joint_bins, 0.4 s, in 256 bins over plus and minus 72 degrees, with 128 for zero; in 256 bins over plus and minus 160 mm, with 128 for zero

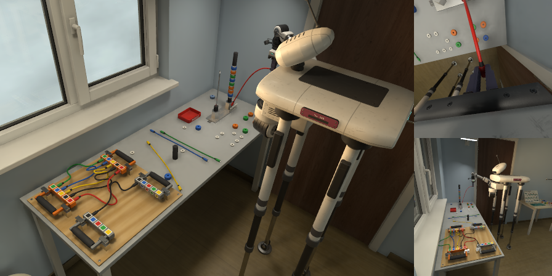R joints 108 112 -74 80 -71 109 -22, 469 -481 387, 0 0 -100, 0 -100 0, 12. Torso joints 581. Base. Camera -228 1194 1155, 45 -67 -60, -80 -60 7

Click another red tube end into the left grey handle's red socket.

128 128 128 128 128 129 128 1 128 128 128 128
